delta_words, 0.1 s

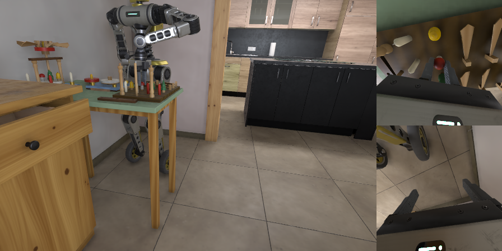R -505 562 1857, 7 100 4, -91 5 41, 110. L -246 192 1122, 0 100 0, 58 0 82, 26. Base. Camera 1032, 1 36 93, 100 -4 0

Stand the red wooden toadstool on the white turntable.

L left 8 up 38 away 6 ccw 2 close 25
